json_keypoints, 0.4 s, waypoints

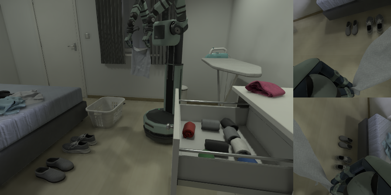R 379 -119 1039, -42 1 -91, 91 0 -42, 0, tips 13 33 105, 20 42 105, 3 41 107, -10 38 102. L 378 123 1040, -42 -1 -91, -91 1 42, 0, tips 12 -32 105, 17 -42 106, 3 -41 106, -11 -38 102. Base. Camera 1326 1208 1066, -62 -72 -32, -76 65 0
{"right": {"points": [429.2, -119.7, 1147.8, 369.9, -118.9, 1043.0, 388.1, -118.9, 1034.6], "thumb": [13.0, 33.0, 105.2], "index": [19.8, 42.0, 105.4], "middle": [2.6, 40.6, 106.6], "ring": [-10.4, 38.0, 102.0]}, "left": {"points": [428.4, 124.7, 1149.0, 368.7, 123.1, 1044.5, 386.8, 122.9, 1036.1], "thumb": [11.7, -31.8, 105.4], "index": [17.4, -42.5, 105.6], "middle": [3.3, -40.8, 106.1], "ring": [-10.6, -38.2, 102.3]}, "base": [0.0, 0.0, 0.000]}

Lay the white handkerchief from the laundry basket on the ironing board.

{"right": {"points": [429.4, -120.3, 1147.8, 370.2, -119.4, 1042.9, 388.4, -119.3, 1034.6], "thumb": [15.3, 54.7, 96.3], "index": [16.7, 31.3, 100.5], "middle": [4.0, 32.5, 102.3], "ring": [-10.4, 37.9, 102.0]}, "left": {"points": [428.6, 124.2, 1149.1, 368.9, 122.7, 1044.6, 387.1, 122.5, 1036.2], "thumb": [15.2, -55.1, 95.9], "index": [16.1, -27.2, 98.8], "middle": [4.0, -34.0, 102.5]}, "base": [0.1, 0.0, 0.185]}
